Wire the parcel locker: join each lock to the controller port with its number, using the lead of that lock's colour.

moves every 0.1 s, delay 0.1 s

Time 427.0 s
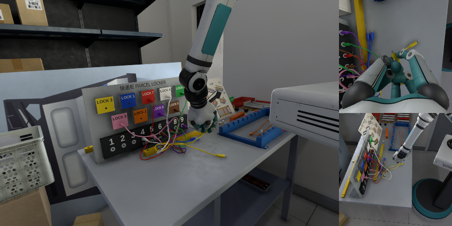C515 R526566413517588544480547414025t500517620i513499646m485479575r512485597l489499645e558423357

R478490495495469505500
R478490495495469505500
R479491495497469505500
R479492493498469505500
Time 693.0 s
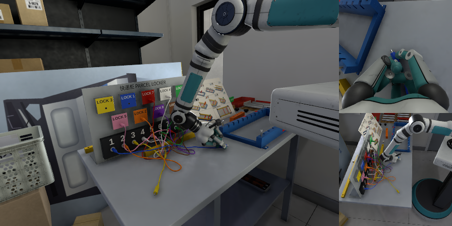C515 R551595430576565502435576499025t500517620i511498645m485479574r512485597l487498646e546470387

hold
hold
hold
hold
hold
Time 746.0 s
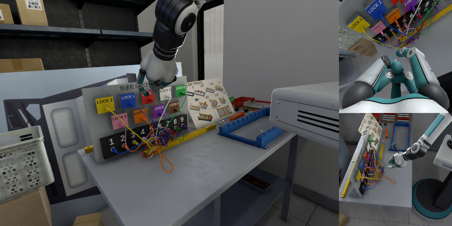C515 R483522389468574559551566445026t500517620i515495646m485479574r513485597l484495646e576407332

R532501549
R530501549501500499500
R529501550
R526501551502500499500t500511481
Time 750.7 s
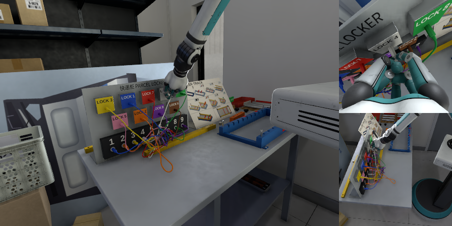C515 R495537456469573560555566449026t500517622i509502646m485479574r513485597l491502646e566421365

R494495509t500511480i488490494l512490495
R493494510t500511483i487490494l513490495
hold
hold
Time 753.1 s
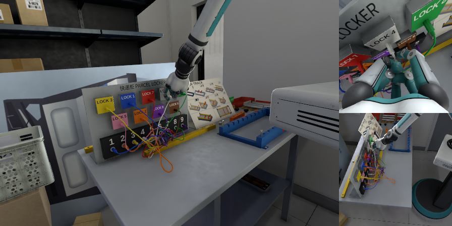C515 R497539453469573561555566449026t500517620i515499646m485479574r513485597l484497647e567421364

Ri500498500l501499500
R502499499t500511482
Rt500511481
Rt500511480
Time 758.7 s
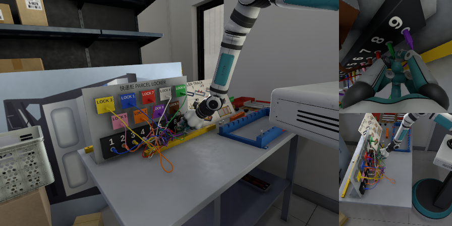C515 R507584462441567545537572442026t500517620i510497646m485479574r513485597l490497647e566451394

Ri489503495l509501496
Ri487503493l511501494
Rt500511481i485503492l514501492
Ri484503489l515500490
Rt500511480i484502490l516500490
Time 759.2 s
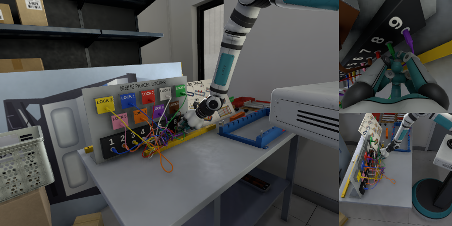C515 R507584462441567545537572442026t500517622i508498647m485479574r513485597l491498647e566451394

hold
hold
R500498501
R499496504
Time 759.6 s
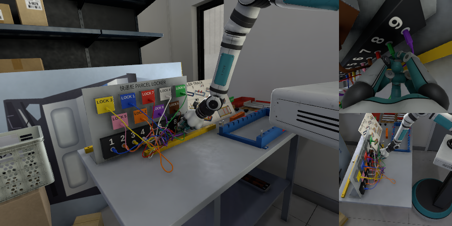C515 R507584462441567545537572442026t500517621i507498647m485479574r513485597l491498647e566451394

R499495505
R498494507
R497494508
R496495508t500511483i498496499l504496499
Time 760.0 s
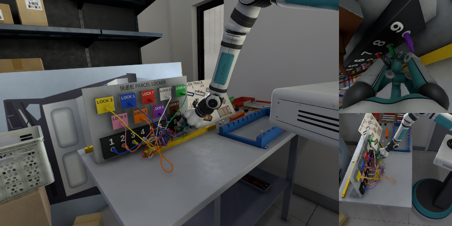C515 R506583463441567545538572441026t500517620i507502646m485479574r513485597l491502646e567451394

R495495509i497491499l507491499
R494495509i497487499l509489498
R495495509l511490497
R494494511t500511481i495487500l513490496
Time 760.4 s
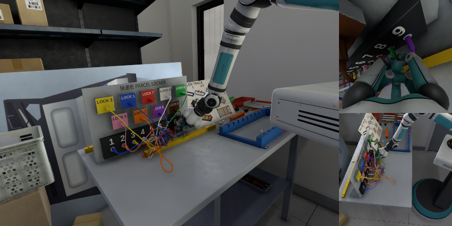C515 R505583464441568544538571441026t500517622i508503645m485479574r513485597l490503646e567451394

Rt500511480i494488501l514491495
hold
hold
R493494512
R493494513
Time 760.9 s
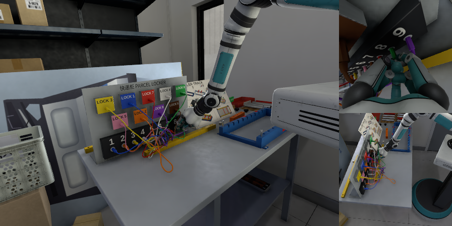C515 R505583465442568544538571441026t500517620i508504645m485479574r513485597l490505646e567451394

R496496507
R499498501
R501500498
R503500497
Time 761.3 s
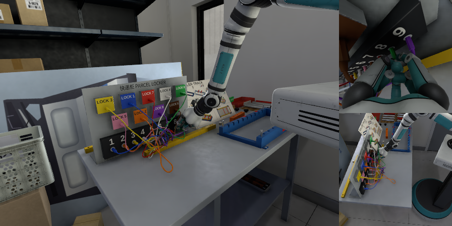C515 R505583464441568544538571441026t500517621i508503646m485479574r513485597l490504647e567451394

R503501495
R503502494t500511483i496500497l504499496
R503501495i494503495
Ri493506494l504505496
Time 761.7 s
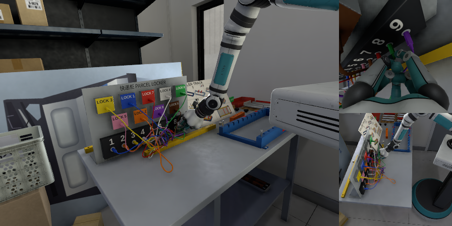C515 R506584462441567545537572442026t500517621i510495648m485479574r513485597l492495648e566451394

Rt500511481i490506492l507506494
Rt500511480i489505493l509507494
Ri490502494l509505494
Rt500511483i496498499l505501498
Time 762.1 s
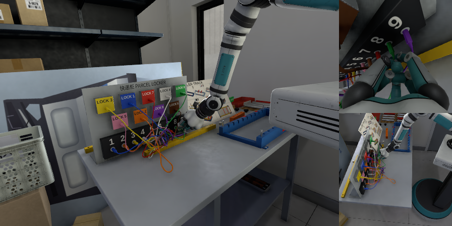C515 R507584462441567545537572442026t500517620i504502643m485479574r513485597l494500644e566451394

Rt500508488i509494503l492495502
Rt500511483l492494502
Ri509494502l493495501
Rt500511480i506497502l495497501
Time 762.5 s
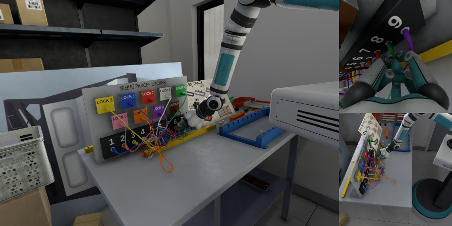C515 R507584461441567545537572442026t500517622i510498645m485479574r513485597l488497646e567451394

hold
Ri502499501
Rt500511483
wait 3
R508492492t500511481
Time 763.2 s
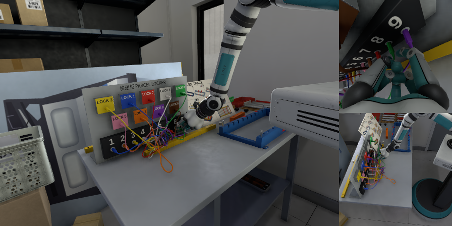C515 R507584461441567545537572442026t500517622i515495647m485479574r513485597l485495646e567451394

R517485485t500511479
R526477478499500499500t500511480
R532472473496501498500t500511483
R533467470493502497500
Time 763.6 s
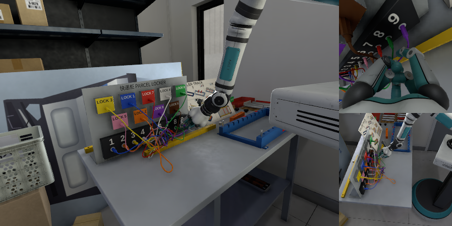C515 R515577454442568545538571441026t500517620i515495647m485479574r513485597l484495646e573439389

R532463469491502494500
R527459470491502492500
R521457472494502490500t500511481
R507456479498501490500t500511480
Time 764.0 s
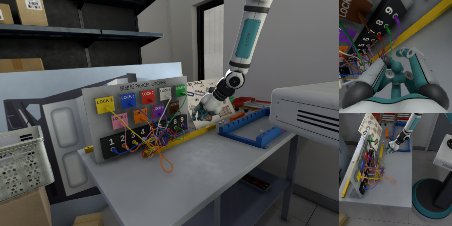C515 R527563443449577539541562433026t500517622i515495647m485479574r513485597l484495646e580424378

R494456486502499490500
R489463492504499492500t500511483
R489475497504499495500
R490483500504499497500
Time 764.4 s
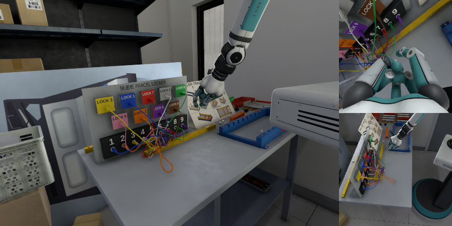C515 R527545436460582541549557434026t500517621i515495647m485479574r513485597l484495646e584411360

R489484501504499497500
R489484501504500497500t500511481
R491486500504500498500t500511480
R496491499
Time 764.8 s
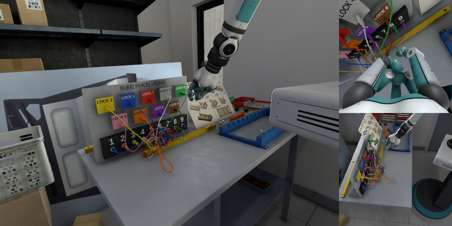C515 R522538437463581545553558438026t500517622i515495647m485479574r513485597l484495646e584409355

R499496499501500500500t500511483
hold
hold
hold
R500498500t500511481
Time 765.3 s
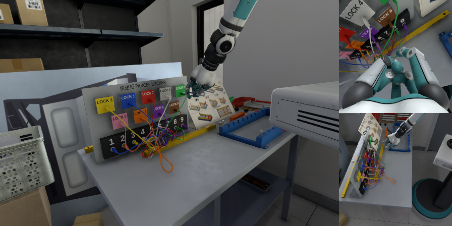C515 R521536437464581547553559439026t500517622i515495647m485479574r513485597l484495646e584409354

R496497502t500511480
R486493507502500499500
R477490511504499498500t500511483
R475491512506500497500
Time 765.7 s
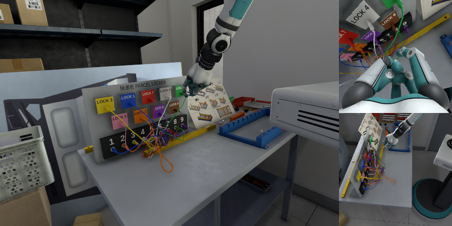C515 R516534439465580548554560441026t500517620i515495647m485479574r513485597l484495646e583409354

R478492512507501498500
R478494514507501499500
R476498520507501499500t500511481
R475505524507502500500t500511480
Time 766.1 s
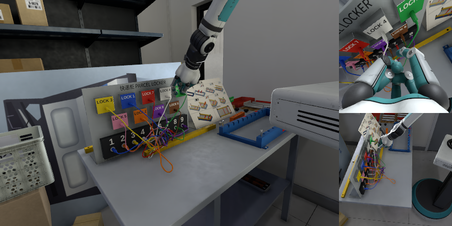C515 R505532445468576556556563446026t500517622i515495647m485479574r513485597l484495646e577412356

R477510525
R482512523t500511483
R488510517
R493506510
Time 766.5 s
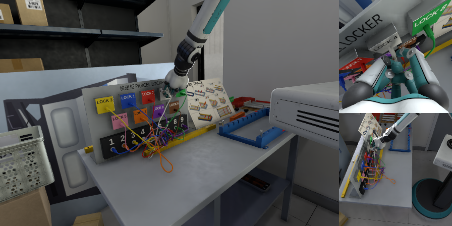C515 R495537456469574560555566448026t500517621i515495647m485479574r513485597l484495646e568420364

R498502504
Rt500511481
Rt500511480
hold
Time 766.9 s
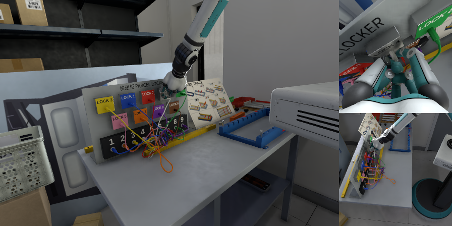C515 R493538458468573560555566448026t500517621i515495647m485479574r513485597l484495646e566423367

Rt500511483
hold
R501500499
hold
Rt500511481
Rt500511480
hold
Rt500511483i488504495l512504496
Ri487505494l513504495
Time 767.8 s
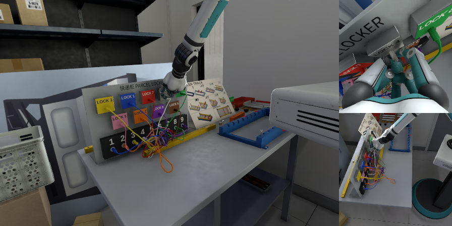C515 R493539458468573560555566448026t500517620i515495647m485479574r513485597l484495646e565423367

Ri487505493l513504494
R502499499i485504491l515505491
Rt500511481i484504490l515504491
Rt500511480
Ri485503491
Rt500511483
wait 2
R503499498
R503499497
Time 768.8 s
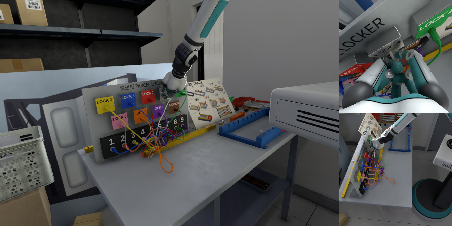C515 R493538458468573560555566448026t500517622i511497646m485479574r513485597l487497646e566423367

R504500496
R504499496
R504499496
R504499495
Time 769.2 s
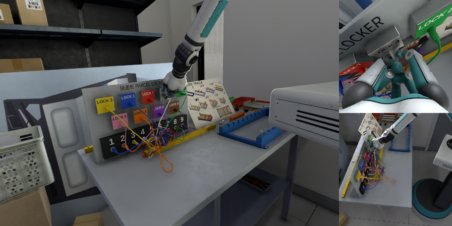C515 R494538458468573560555566448026t500517621i511496646m485479574r513485597l488496647e566422366

hold
hold
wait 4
R504499496
hold
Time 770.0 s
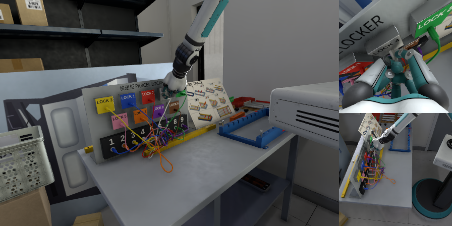C515 R494538457468573560555566449026t500517621i511495646m485479574r513486597l488495647e566422366

R504499496
hold
hold
hold
hold
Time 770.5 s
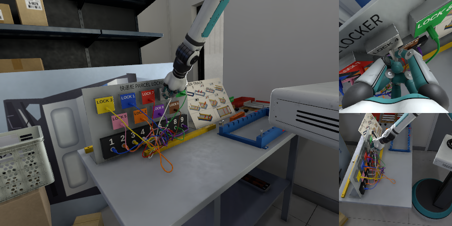C515 R494538457468573560555566448026t500517621i511495646m485479574r513486597l488495647e566422366

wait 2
R504499495
R505499494
R505499494
R503498496
R503500497
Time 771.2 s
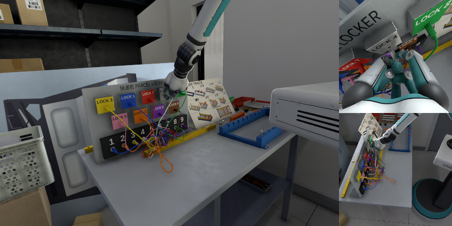C515 R495538455468573560555566448026t500517621i511499645m485479574r513486597l487499646e567421365

R503500497
R504499497
R504498496
hold
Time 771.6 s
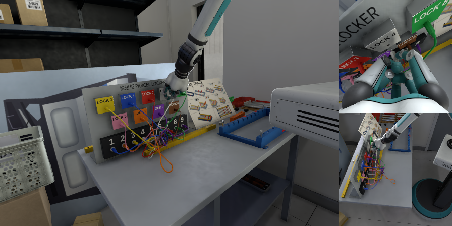C515 R496539454468573560555566448026t500517622i511499645m485479574r513486597l487499646e567420365

hold
hold
hold
R498499503
R495498506
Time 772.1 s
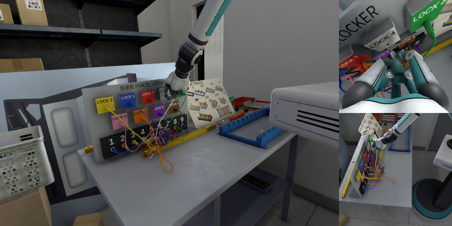C515 R497539454468573560555566448026t500517621i511499645m485479574r513486597l487499646e567420364

R496498506
R498499504
R498498503
R498498502
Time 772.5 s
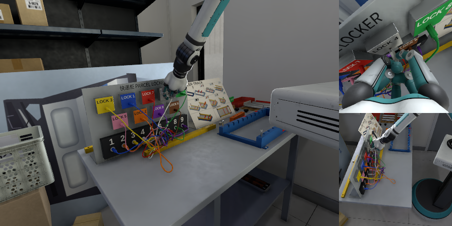C515 R494538457468573560555566448026t500517622i511499645m485479574r513485597l487499646e566422366

R500498501
hold
hold
R499499501
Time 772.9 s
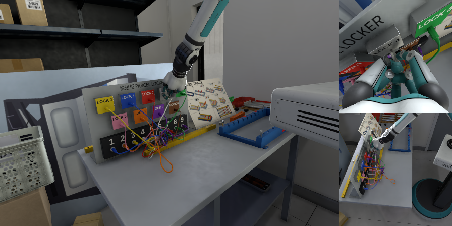C515 R494538457468573560555566448026t500517621i511501645m485479574r513486597l487500646e566422366

R497498501
hold
R499497501
R502497502
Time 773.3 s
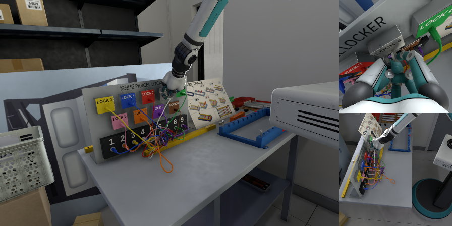C515 R493538457469573560555566448026t500517621i511502644m485479574r513486597l487501646e565423366

R504498503
R503500503
hold
R499497502
